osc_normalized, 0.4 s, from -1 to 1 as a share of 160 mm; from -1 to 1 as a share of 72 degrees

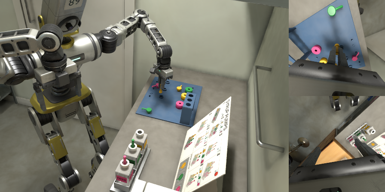R 364 -175 405, 0 0 -100, 0 100 0, 110. L 232 437 120, 0 1 -100, -99 13 0, 9. Base. Camera 1006 -431 920, -58 55 -60, 67 74 5

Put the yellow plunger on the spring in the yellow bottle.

[0.000, 0.000, 0.000, 0.000, 0.000, 0.000, -1.00, 0.369, -0.596, 0.181, 0.000, 0.001, -0.030, 0.89, 0.000, 0.000, 0.000]
